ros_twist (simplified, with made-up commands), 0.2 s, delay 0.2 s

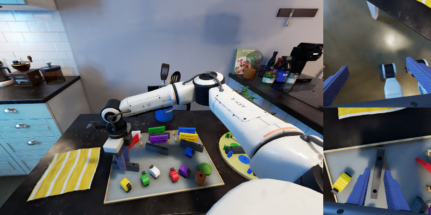R 499 -180 46, 0 0 -100, 64 -77 0, 31. L 396 194 200, 0 0 -100, 0 -100 0, 128. Base. Head -42 31. Camera 137 -60 526, 64 -57 -51, -67 -74 0

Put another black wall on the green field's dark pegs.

right_twist: {linear: {x: 0.000, y: 0.001, z: -0.001}, angular: {x: 0.00, y: 0.00, z: 0.00}}
right_gripper: {position: 0.000}
left_twist: {linear: {x: 0.000, y: 0.000, z: 0.000}, angular: {x: 0.00, y: 0.00, z: 0.00}}
left_gripper: {position: 0.128}
cmd_vel: {linear: {x: 0.000, y: 0.000}, angular: {z: 0.00}}
head: {pan: 0.00, tilt: 0.00}
